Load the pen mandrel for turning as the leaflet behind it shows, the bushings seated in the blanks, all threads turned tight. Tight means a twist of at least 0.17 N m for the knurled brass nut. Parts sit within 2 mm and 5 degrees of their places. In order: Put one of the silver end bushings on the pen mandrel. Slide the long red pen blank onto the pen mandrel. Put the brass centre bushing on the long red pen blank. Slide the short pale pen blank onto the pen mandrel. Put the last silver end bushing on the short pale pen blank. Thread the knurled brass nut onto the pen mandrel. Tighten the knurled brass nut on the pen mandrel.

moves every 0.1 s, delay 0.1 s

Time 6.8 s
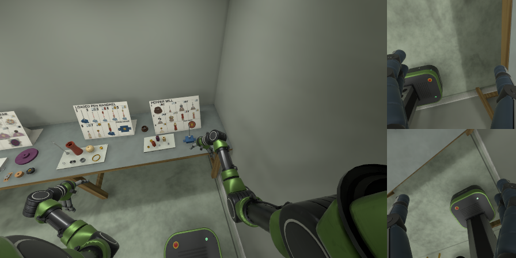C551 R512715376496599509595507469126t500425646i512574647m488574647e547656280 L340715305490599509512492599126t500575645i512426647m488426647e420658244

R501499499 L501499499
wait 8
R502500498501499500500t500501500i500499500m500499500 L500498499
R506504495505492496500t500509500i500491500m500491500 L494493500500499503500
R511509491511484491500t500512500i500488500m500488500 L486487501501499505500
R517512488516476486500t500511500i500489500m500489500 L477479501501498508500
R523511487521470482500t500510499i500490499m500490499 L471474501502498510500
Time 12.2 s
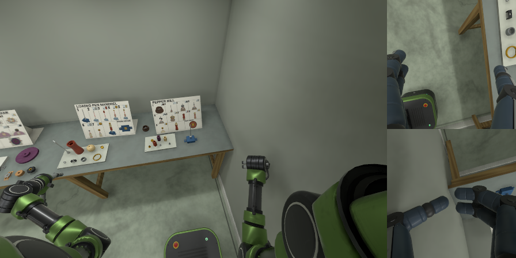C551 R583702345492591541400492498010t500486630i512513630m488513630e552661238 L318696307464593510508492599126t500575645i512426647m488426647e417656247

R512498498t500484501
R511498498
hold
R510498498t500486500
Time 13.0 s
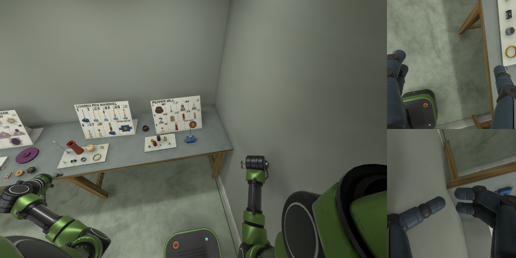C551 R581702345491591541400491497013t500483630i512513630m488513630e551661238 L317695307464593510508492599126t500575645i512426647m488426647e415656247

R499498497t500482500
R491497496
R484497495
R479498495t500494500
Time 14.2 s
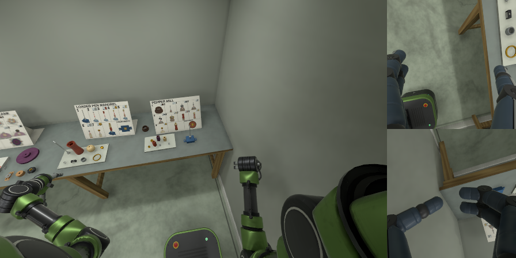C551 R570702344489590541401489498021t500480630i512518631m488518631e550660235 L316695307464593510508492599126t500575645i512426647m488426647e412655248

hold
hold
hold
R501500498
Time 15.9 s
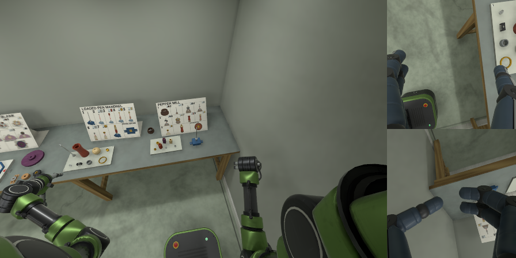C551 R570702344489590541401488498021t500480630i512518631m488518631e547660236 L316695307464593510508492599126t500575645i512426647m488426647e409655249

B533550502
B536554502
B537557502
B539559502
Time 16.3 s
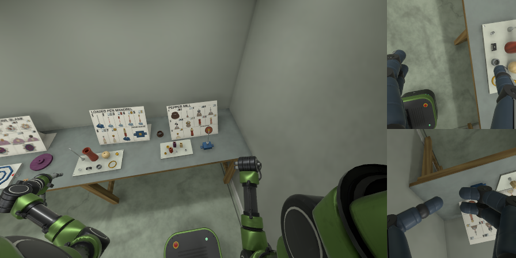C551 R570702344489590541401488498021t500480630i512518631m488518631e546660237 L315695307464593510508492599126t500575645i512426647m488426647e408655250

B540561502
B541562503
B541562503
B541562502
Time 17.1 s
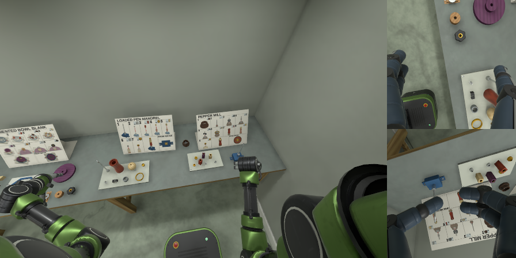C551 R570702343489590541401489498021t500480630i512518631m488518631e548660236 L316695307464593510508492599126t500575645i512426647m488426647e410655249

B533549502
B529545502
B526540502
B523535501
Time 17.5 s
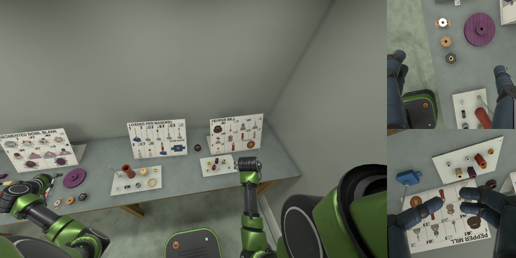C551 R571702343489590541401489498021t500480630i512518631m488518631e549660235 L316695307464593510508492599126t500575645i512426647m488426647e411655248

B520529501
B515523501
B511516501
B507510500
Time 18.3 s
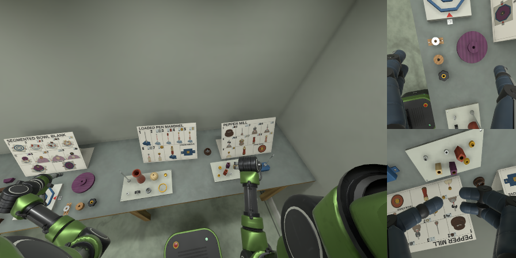C551 R570702343489590541401489498021t500480630i512518631m488518631e551660234 L316695307464593510508492599126t500575645i512426647m488426647e413656247

hold
hold
hold
hold
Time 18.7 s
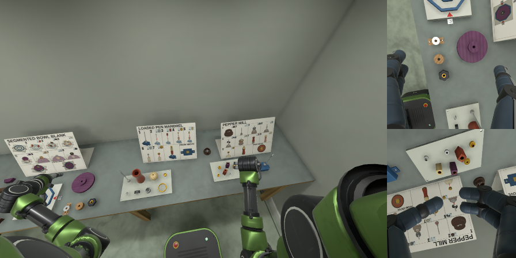C551 R570702344489590541401489498021t500480630i512518631m488518631e551660235 L316695307464593510508492599126t500575645i512426647m488426647e412655248

hold
R502501499
R505508503497500500500
R509518507494500499500
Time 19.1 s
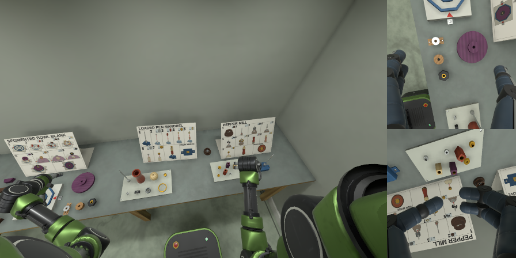C551 R570702343489590541401489498021t500480630i512518631m488518631e550660235 L316695307464593510508492599126t500575645i512426647m488426647e412655248

R514530513490499498500
R519541516487499497500
R522548519484499497500
R525552520482499497500
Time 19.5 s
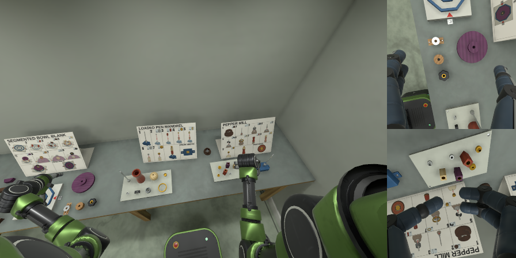C551 R575712348491595531400491498021t500480630i512518631m488518631e552662247 L316695307464593510508492599126t500575645i512426647m488426647e413655248

R525554521482499496500
R525554521482499496500
R522551519484500496500
R518546516486500497500
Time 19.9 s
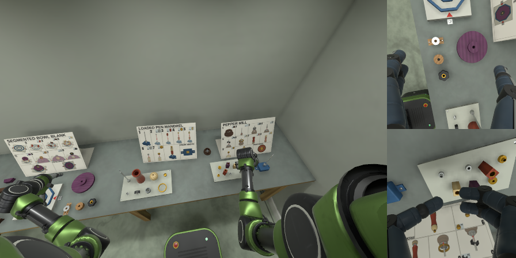C551 R582731354494599510400494499021t500480630i512518631m488518631e555660267 L316695307464593510508492599126t500575645i512426647m488426647e412655247

R512538509
R506529504
R503518500
R501508499
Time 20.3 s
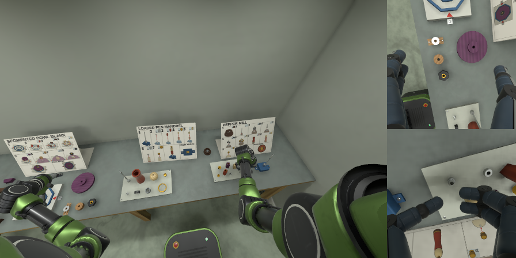C551 R586743357496600500400496499021t500480630i512518631m488518631e557657277 L316695307464593510508492599126t500575645i512426647m488426647e412655247

hold
hold
hold
R500508499
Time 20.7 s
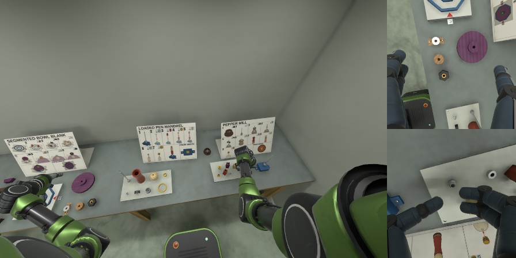C551 R586744358496600500400496499021t500480630i512518631m488518631e557657278 L316695307464593510508492599126t500575645i512426647m488426647e412655247

R500517499
R500526499499499500500
R500529500
R500527499
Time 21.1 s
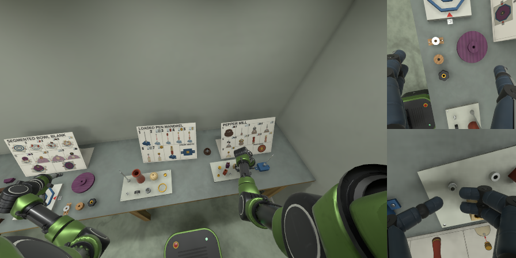C551 R586750358496600500400496499021t500480630i512518631m488518631e558656282 L316695307464593510508492599126t500575645i512426647m488426647e412655247

R500523499
R500518499
R500514499
hold
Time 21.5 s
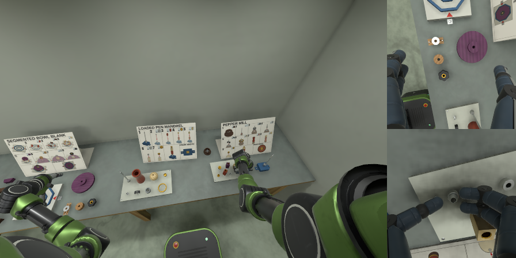C551 R586758357496600499400496498021t500480630i512518631m488518631e558654287 L316695307464593510508492599126t500575645i512426647m488426647e412655247

hold
hold
hold
Rt500503501i500496500m500496500
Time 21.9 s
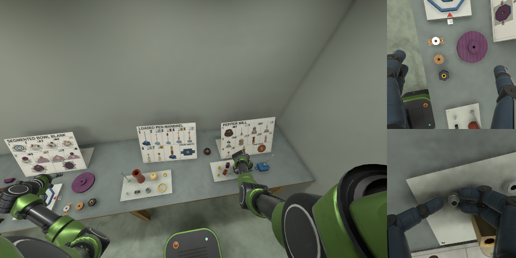C551 R586759358497600499400497498020t500481629i512518631m488518631e559653288 L316695307464593510508492599126t500575645i512426647m488426647e412655248

Rt500504501i500495500m500495500
Ri500495500m500495500
Rt500504501i500495500m500495500
Rt500504501i500495500m500495500
Rt500504501i500495500m500495500
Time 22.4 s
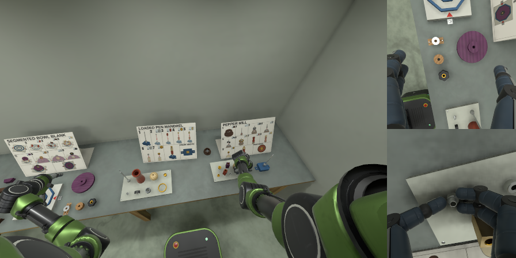C551 R586759358497600500400497498010t500486629i512513631m488513631e558653288 L316695307464593510508492599126t500575645i512426647m488426647e412655248

Rt500499501i500500499m500495500
Rt500501500i500498499m500500499
Rt500502499i500497498m500499499
Rt500503498
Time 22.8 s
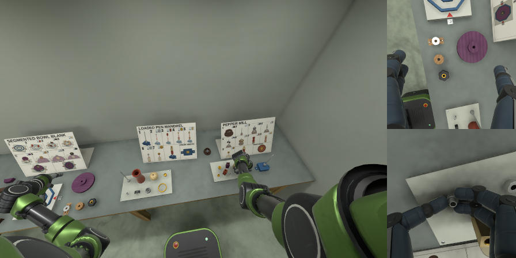C551 R586759358497600500400497498007t500487629i512512631m488510631e559653288 L316695307464593510508492599126t500575645i512426647m488426647e412655248

Rm500498499
Rt500503499
hold
Rt500502500
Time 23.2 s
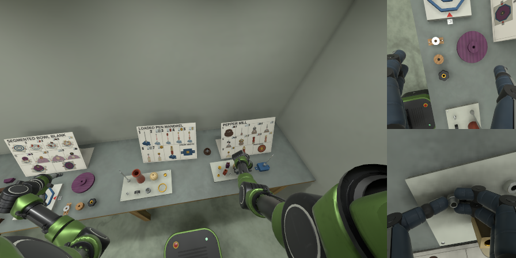C551 R586759358497600499400497498006t500487628i512512631m488510630e559653288 L316695307464593510508492599126t500575645i512426647m488426647e412655247

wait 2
R500497498
R500494498
R500490498
R501487499
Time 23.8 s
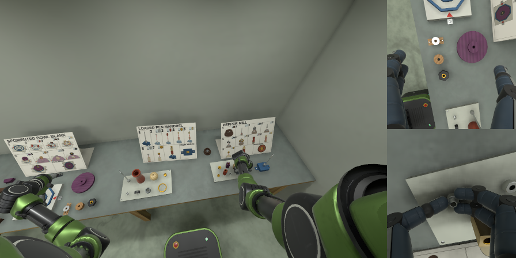C551 R586758357496600499400496498007t500487629i512512631m488510630e558654286 L316695307464593510508492599126t500575645i512426647m488426647e412655247

R501484499
R501480499
R500471499
R501460500
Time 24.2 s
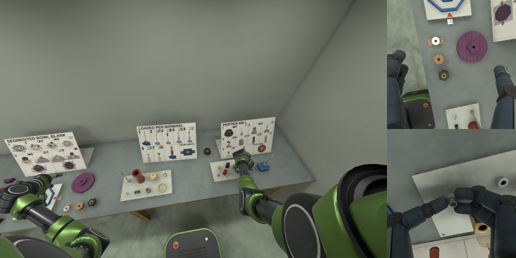C551 R586751358496600499400496498007t500487629i512512631m488510630e557656281 L316695307464593510508492599126t500575645i512426647m488426647e412655247

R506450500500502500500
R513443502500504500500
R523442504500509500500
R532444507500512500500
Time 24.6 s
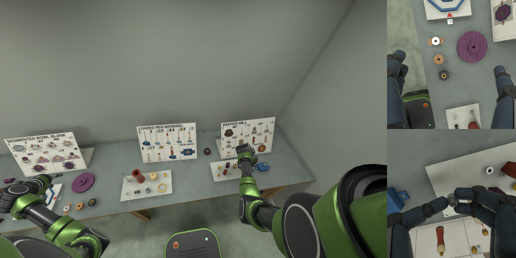C551 R589734359497600500400497502007t500487629i512512631m488510630e557658276 L316695307464593510508492599126t500575645i512426647m488426647e413655247

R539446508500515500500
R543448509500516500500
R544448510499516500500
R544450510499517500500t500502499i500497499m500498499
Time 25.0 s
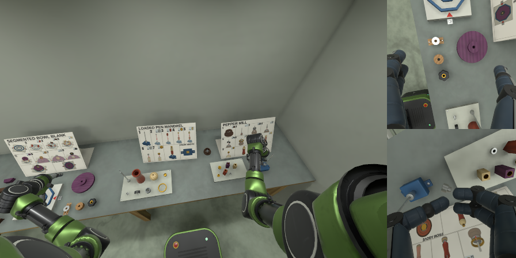C551 R602717362497600501402497520003t500489628i512510630m488509630e562655282 L316695307464593510508492599126t500575645i512426647m488426647e412655247

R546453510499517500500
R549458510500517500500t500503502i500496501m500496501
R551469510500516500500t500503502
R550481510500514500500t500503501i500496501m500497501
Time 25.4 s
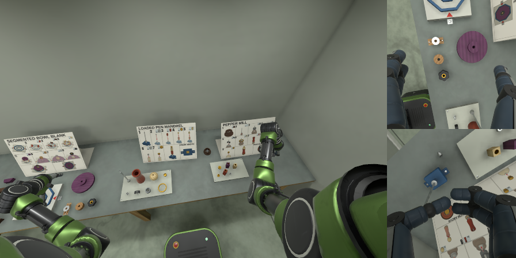C551 R618702365497600501408496538000t500492629i512506630m488506630e570650292 L316695307464593510508492599126t500575645i512426647m488426647e412655247

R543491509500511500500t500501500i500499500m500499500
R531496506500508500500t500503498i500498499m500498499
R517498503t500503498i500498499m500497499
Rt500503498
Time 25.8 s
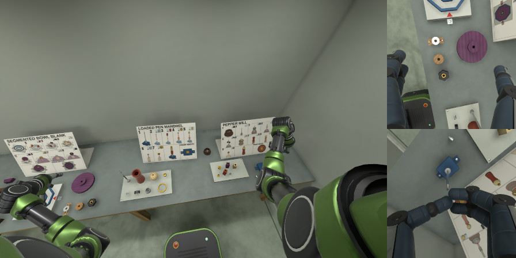C551 R629700368496600501412496548000t500494628i512504630m488504630e576644298 L316695307464593510508492599126t500575645i512426647m488426647e412655247

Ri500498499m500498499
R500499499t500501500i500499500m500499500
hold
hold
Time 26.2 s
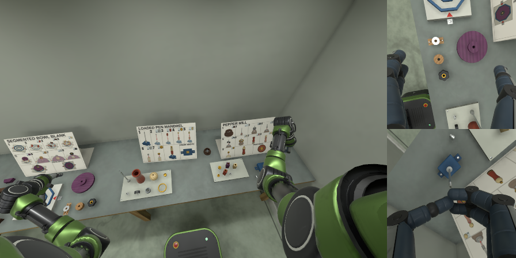C551 R630700368497600501413496548000t500494629i512504630m488504631e577644299 L316695307464593510508492599126t500575645i512426647m488426647e412655247

R498499496500496500500t500499500i500501500m500501500
R493499491500489500500t500493500i500508500m500508500
R486500483500477500500t500489500i500510499m500513499
R478502475500464500500t500486500i500515500m500515500
R472503468501455500500
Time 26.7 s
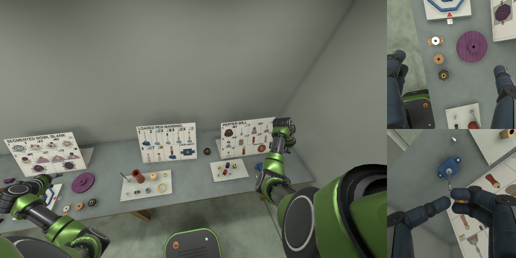C551 R627700365496600501406496534008t500486629i512511630m488512630e572649291 L316695306464593510508492599126t500575645i512426647m488426647e412655247

R469503464501450500500
R472503467501452500500
R477504472500458499500
R484511480500469499500
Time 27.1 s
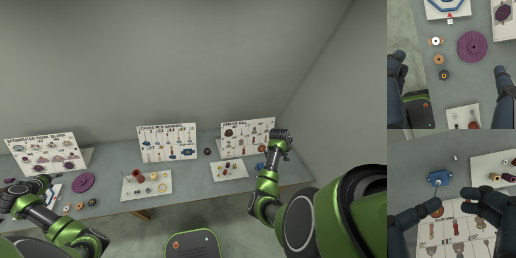C551 R618701355496600499402496480025t500478629i512520630m488520631e564658274 L316695307464593510508492599126t500575645i512426647m488426647e412655248

R489520487500481500500
R494530492
R497536496
R500540497
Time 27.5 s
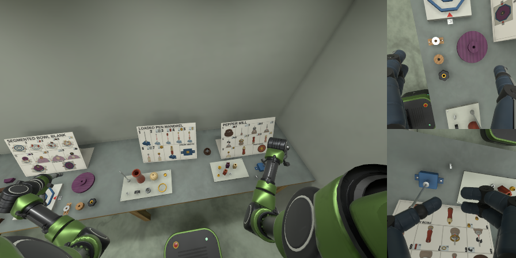C551 R614708351497600498409496459025t500478629i512520630m488520631e561660267 L316695307464593510508492599126t500575645i512426647m488426647e412655248

R501541498
R501542498
R500542499501500500500
R500542499
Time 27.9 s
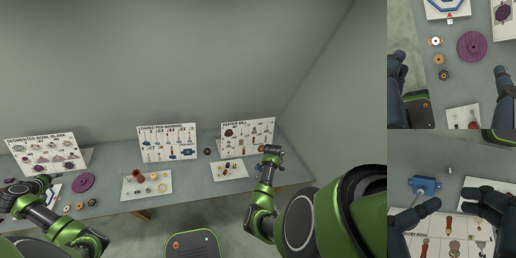C551 R614722350497600498409496459025t500478629i512520630m488520631e561660267 L316695307464593510508492599126t500575645i512426647m488426647e412655247

R500542499
R500542499
R500542499
R500539499
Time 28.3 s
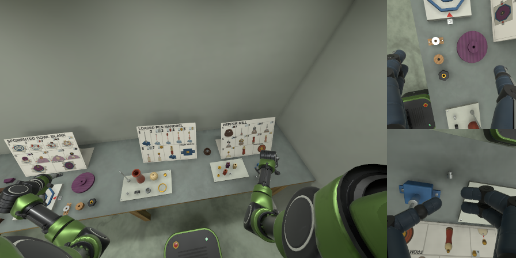C551 R614736350496600498409496459025t500478629i512520630m488520631e562659270 L316695307464593510508492599126t500575645i512426647m488426647e412655247

R500533499
R501523499
R500513499
hold
